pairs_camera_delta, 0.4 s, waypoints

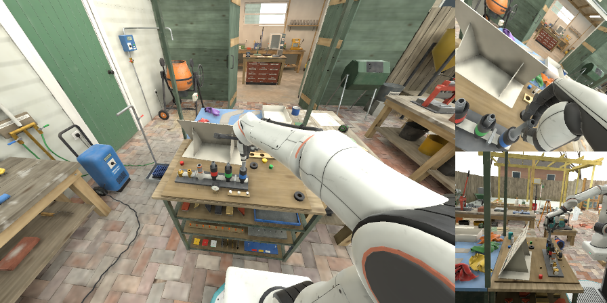R 83 29 745, 2 74 67, 23 -66 72, 10, tips 22 51 176, 34 82 178, 9 82 178, -14 61 79, -31 59 72. Base. Head 6 40. Camera 712, 0 -77 -64

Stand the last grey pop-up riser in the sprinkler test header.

position x=+0 y=+18 z=+16 grip=-10 thumb thumb_x=-1 thumb_y=+12 thumb_z=-4 index index_x=-1 index_y=-5 index_z=-2 middle middle_x=+0 middle_y=-7 middle_z=-3 ring ring_x=+0 ring_y=+0 ring_z=+0 little little_x=+1 little_y=-1 little_z=+0 | base forward=+0 left=+0 turn_left=+0.0
